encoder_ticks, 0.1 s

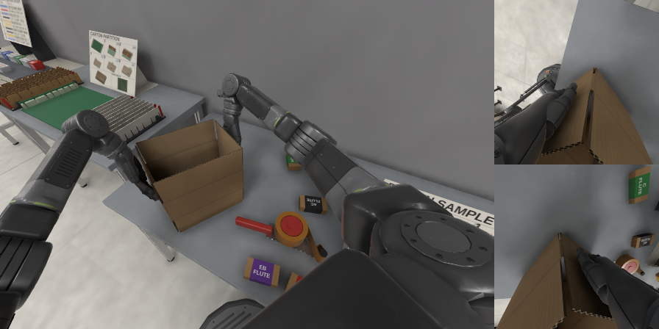R joints 68 29 -45 49 81 -109 109, 555 -216 207, -14 88 -46, -24 -48 -85, 23, tips 55 104 74, 25 135 106, 5 148 107, -15 140 103, -37 114 95. L joints 70 2 -50 46 76 -99 130, 556 -43 205, -13 -87 -47, 24 -49 84, 25, tips 56 -104 74, 26 -139 102, 4 -148 107, -14 -133 108, -36 -111 97. Torso joints 337. Base. Head -32 46. Camera 69 -45 669, 58 -37 -73, -53 -85 1
2816,2374,1534,2607,2968,810,3288,23,55,104,74,25,135,106,5,148,107,-15,140,103,-37,114,95,2842,2076,1480,2567,2911,926,3525,25,56,-104,74,26,-139,102,4,-148,107,-14,-133,108,-36,-111,97,337,0,0,2048,1683,2572

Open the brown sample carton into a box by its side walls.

2818,2386,1539,2589,2969,809,3266,25,55,104,74,22,140,100,5,148,107,-16,137,106,-37,110,98,2830,2104,1492,2597,2918,920,3526,24,56,-104,74,26,-138,104,4,-148,107,-20,-130,110,-39,-116,92,338,0,0,2048,1685,2571
